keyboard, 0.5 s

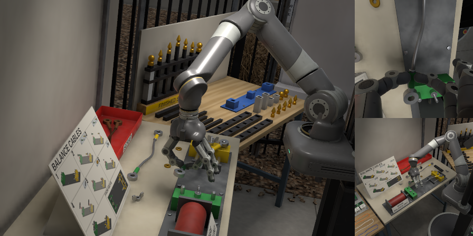R 133 812 1589, 8 100 -2, 95 -8 -30, 5, tips 0 -19 157, 30 95 177, 0 10 160, -30 94 176. Camera 1751, 5 38 93, 99 -13 0

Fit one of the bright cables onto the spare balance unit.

> d75 r20 s43 q7 l3 x5
